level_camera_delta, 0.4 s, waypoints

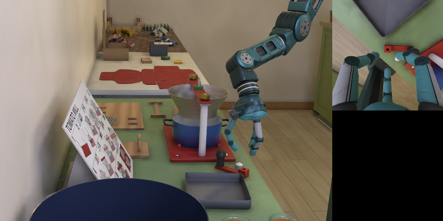R 247 502 1284, 0 100 0, -38 0 93, 46, tips 0 -31 153, 27 16 153, -27 15 153. Base. Camera 1356, 1 30 96, 100 -2 0

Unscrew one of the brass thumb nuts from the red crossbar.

R467396591500548500500t500500500i500500500m500500500
